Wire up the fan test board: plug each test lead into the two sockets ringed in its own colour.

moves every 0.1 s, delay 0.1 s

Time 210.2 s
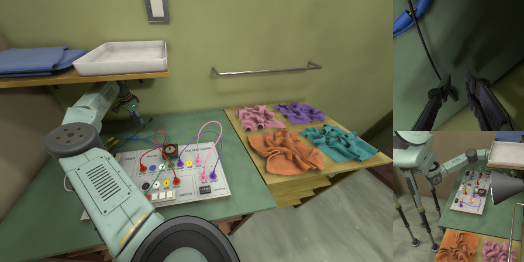C543 R421620401510598516416499555026e428565302

R521500512503475498500
R517500509502482499500
R512500506501487499500
R506500503
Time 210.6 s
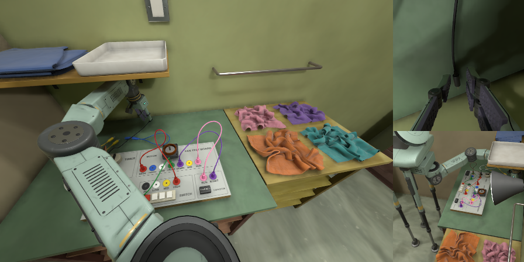C543 R428620405506598521405500531026e428563302

R502500502500498500500
hold
hold
R500503500497498501494
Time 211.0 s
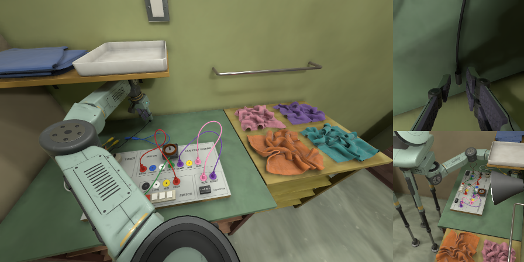C543 R429620406506598521404500528026e429563302

R500505500494496501500
R501508500492495502500
R500511500492496502500
R500511500
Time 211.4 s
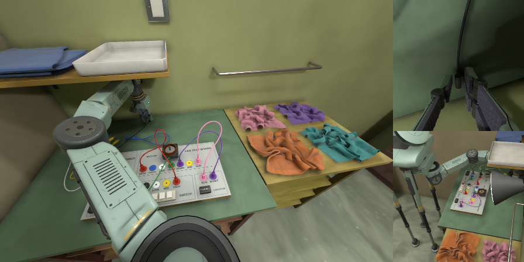C543 R429622406503599513403500522020e432563306

R500509500498499500500
R500505500
hold
hold
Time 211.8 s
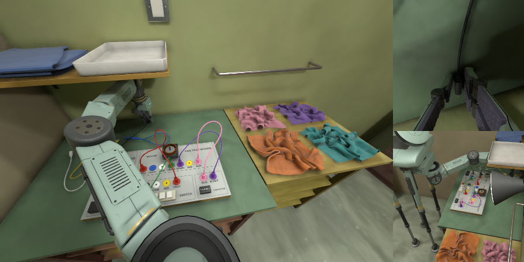C543 R429626406503599510402500521020e434565309

hold
R500500500500500500491
hold
hold
hold
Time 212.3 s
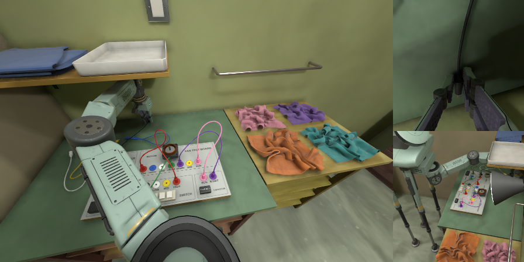C543 R429626406503599510402500521013e434565309

hold
R500499500
R500498499
R499495496500504500500
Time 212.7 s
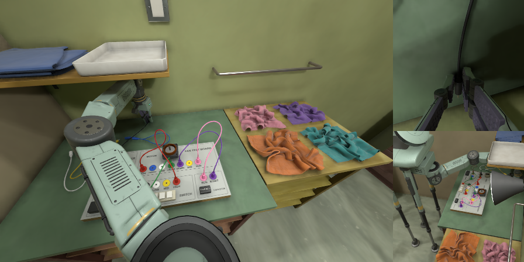C543 R429625406503599510402500521013e434565309

R499492493500508500500
R498493493500515500500
R498496494499521501500
R498498496498527501500
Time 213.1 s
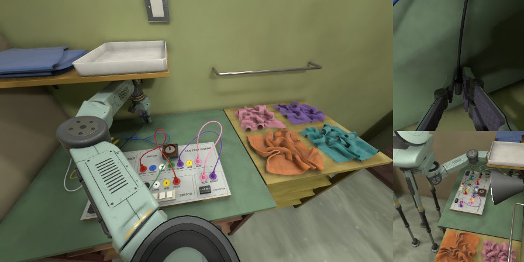C543 R428623403504599509407500536013e433564307

R499498497498531501500
R499498497498534502500
R498499496497536503500
R498499496497536504500
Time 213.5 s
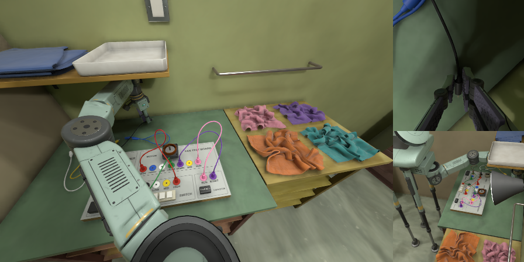C543 R428622402504600504432500573013e434564309

R499500496497536505500
R500499496498537506500
R500499495498536507500
R499498494499535510500
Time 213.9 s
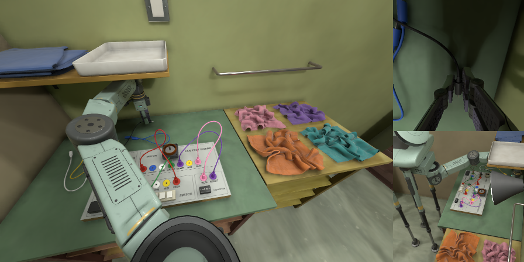C543 R427622400498600500477500597013e435564310

R501498494500534512500
R501498493502534513500
R501498491503533513500
R501498489505533513500
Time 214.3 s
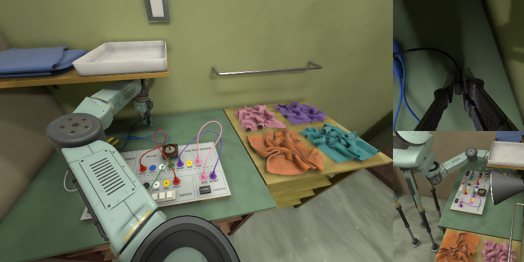C543 R428621397479598507532500595013e430558302

R502496489507533513500
R503495488509533512500
R503493487510533511500
R503492485511533510500
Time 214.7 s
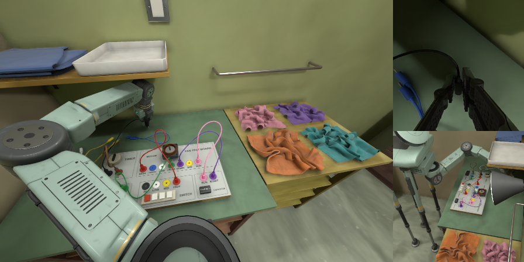C543 R429620393471592527568500574013e424554291

R503491483512534509500
R504489481512534506500
R505487479512534504500
R507483476513534502500
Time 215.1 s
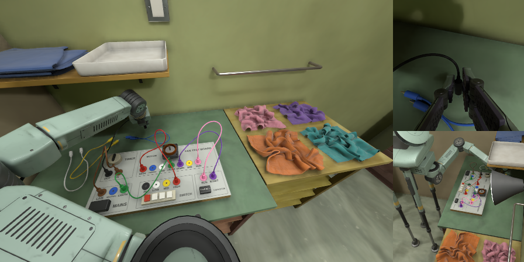C543 R430615385481582554594500533013e415553270

R511478473513533501500
R518471470513531500500
R525465466511528498500
R531463466509521498500
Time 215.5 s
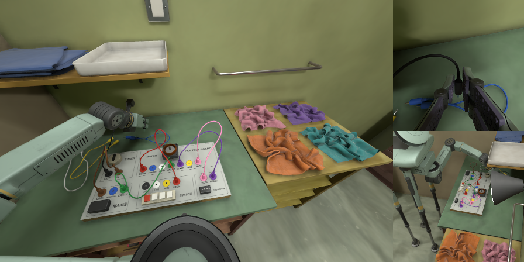C543 R438603371511568572599501484013e410564239

R534465469505514498500
R532473475502507498500
R529479479
R522486484
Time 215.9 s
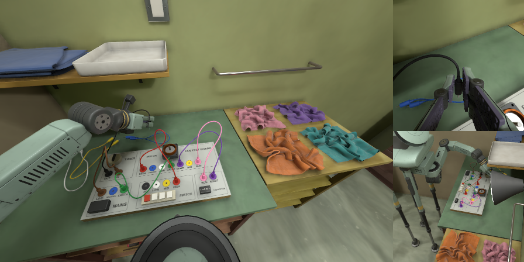C543 R449592361521564574596501471013e411565230

R516491490499499499500
R508496495
hold
hold
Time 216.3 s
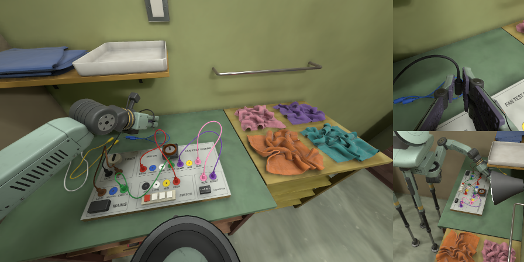C543 R455589357521564574596500472013e412561227

hold
hold
B497497504
B492489513
B486480525
